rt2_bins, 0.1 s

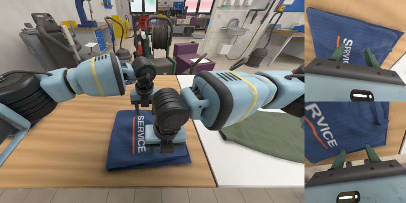R 372 -36 67, -1 1 -100, 5 -100 -1, 60. L 538 30 80, 0 1 -100, 6 -100 -1, 60. Base. Head 0 42. Camera 217 0 436, 74 0 -67, 0 -100 0

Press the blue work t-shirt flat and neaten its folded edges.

0 129 128 122 128 128 128 116 127 127 120 128 128 128 116 128 128 128 128 128
